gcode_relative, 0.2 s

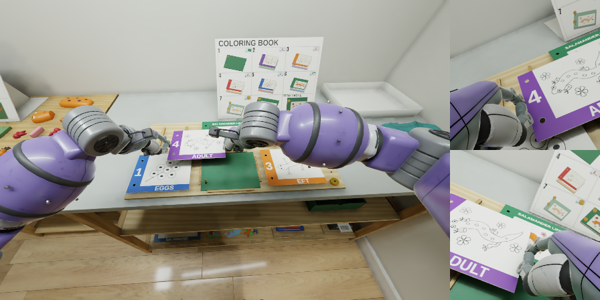R 495 -38 58, -9 21 -97, 99 -9 -11, 0, tips 33 78 95, 29 110 121, 5 40 64, -10 38 59. L 494 168 60, -10 -21 -97, -99 -8 12, 0, tips 33 -78 95, 29 -110 122, 5 -40 64, -10 -38 59. Base. Head -3 49. Camera 179 -5 458, 65 -4 -76, -6 -100 0

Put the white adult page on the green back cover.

T1 G91 G1 X-25.3 Y-31.0 Z-0.1
T2 G91 G1 X-25.5 Y-30.4 Z0.4
